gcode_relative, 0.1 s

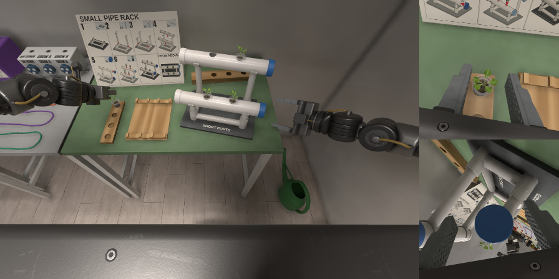R 558 -248 127, 60 68 -42, -68 14 -72, 80. L 685 418 107, 72 -6 -70, -8 -100 0, 41. Base. Head 0 59. Camera 118 0 664, 52 0 -85, 0 -100 0

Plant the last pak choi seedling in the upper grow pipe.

T2 G91 G1 X0.1 Y-0.3 Z-5.1
